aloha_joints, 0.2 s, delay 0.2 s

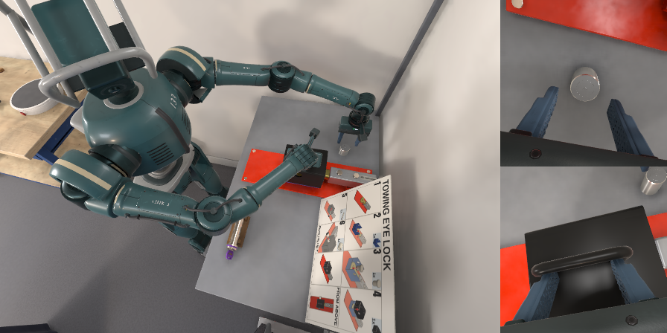R joints 79 -10 -88 55 -81 60 -41, 477 217 141, -8 54 -84, 99 16 1, 61. L joints 79 31 -93 28 -87 78 -84, 615 407 76, 0 0 -100, -99 -16 0, 59. Torso joints 485. Base. Camera 547 -286 893, -27 45 -85, 91 41 -7
[1.382, 0.541, -1.617, 0.493, -1.524, 1.356, -1.460, 0.53, 1.370, -0.169, -1.544, 0.953, -1.406, 1.044, -0.722, 0.56, 0.485, 0.000, 0.000, 0.000]

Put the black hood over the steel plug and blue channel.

[1.382, 0.544, -1.617, 0.498, -1.524, 1.355, -1.457, 0.53, 1.356, -0.176, -1.537, 0.923, -1.396, 1.042, -0.752, 0.47, 0.485, 0.000, 0.000, 0.000]
